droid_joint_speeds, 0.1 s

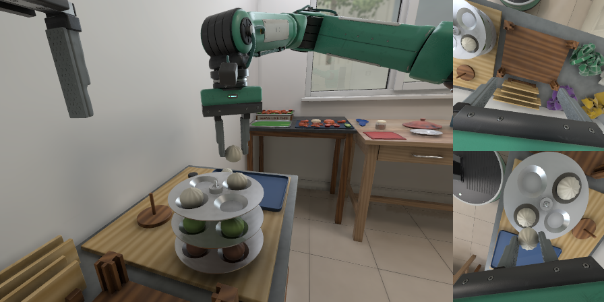R joints 111 30 -106 104 -73 81 -45, 553 -97 1033, -1 0 -100, 91 41 -1, 36. L joints 113 36 -97 85 -72 99 -131, 639 205 1152, 0 0 -100, 0 100 0, 110. Torso joints 612. Base. Camera 449 302 1164, 27 -91 -31, -96 -27 -5

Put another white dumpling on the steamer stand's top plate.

[0.01, -0.54, 0.12, -0.22, 0.12, 0.05, 0.51, 0.68, 0.00, 0.00, 0.00, 0.00, 0.00, 0.00, 0.00, 0.00, 0.000, 0.000, 0.000, 0.00]
